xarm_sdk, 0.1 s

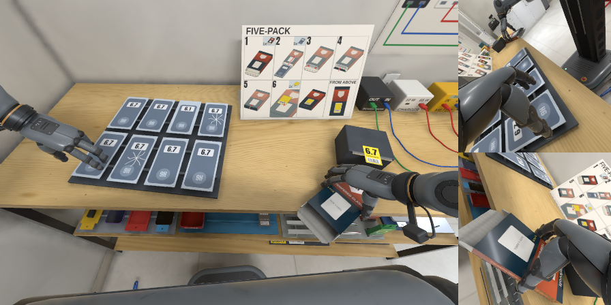R 304 -326 24, 3 -7 -100, 86 52 -1, 96, tips 17 -12 122, 29 101 124, 6 101 125, -17 100 121. L 441 376 69, 4 -1 -100, 21 98 0, 95, tips 17 9 123, 29 -102 124, 6 -103 124, -13 -40 66. Base. Head -4 53. Camera 124 -5 484, 60 -4 -80, -7 -100 0
right.set_servo_cartesian([304.1, -326.2, 24.0, -179.6, 4.4, 121.1])
right.set_gripper_position(850)
right.move_thumb(16.6, -12.4, 122.0)
right.move_index(28.6, 101.0, 124.4)
right.move_middle(5.6, 100.9, 124.6)
right.move_ring(-17.4, 100.4, 121.1)
left.set_servo_cartesian([440.9, 376.4, 68.7, 179.9, 2.5, 167.9])
left.set_gripper_position(843)
left.move_thumb(16.9, 9.4, 122.9)
left.move_index(28.7, -102.1, 124.4)
left.move_middle(5.6, -102.7, 124.2)
left.move_ring(-13.1, -40.0, 66.2)
base.move(0.0, 0.0, 0.0)
head.move(-4.2, 52.7)

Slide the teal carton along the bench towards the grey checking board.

right.set_servo_cartesian([330.0, -287.9, 22.8, -180.1, 4.2, 128.0])
right.set_gripper_position(724)
right.move_thumb(16.8, -2.5, 124.6)
right.move_index(28.5, 96.5, 125.5)
right.move_middle(5.6, 99.0, 124.9)
right.move_ring(-17.4, 97.9, 121.5)
left.set_servo_cartesian([441.4, 376.2, 68.5, 179.9, 2.5, 167.9])
left.set_gripper_position(840)
left.move_thumb(16.9, 8.8, 122.4)
left.move_index(28.9, -101.9, 124.9)
left.move_middle(5.6, -102.0, 124.8)
left.move_ring(-13.0, -39.4, 66.4)
